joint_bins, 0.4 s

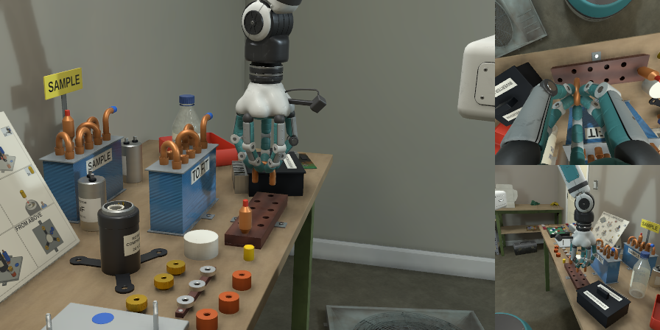R joints 8 45 107 0 28 -53, 557 -73 99, 0 0 -100, 71 70 0, 21, tips 0 -20 146, 16 -5 147, 7 8 147, -15 20 147, -12 -5 146. Torso joints 760. Base. Camera 22 862 414, 50 -82 -29, -85 -52 1

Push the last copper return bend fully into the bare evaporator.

118 101 124 128 160 236 9 128 130 128 126 127 128 126 127 127 129 127 128 129 129 128 128 128 128 128
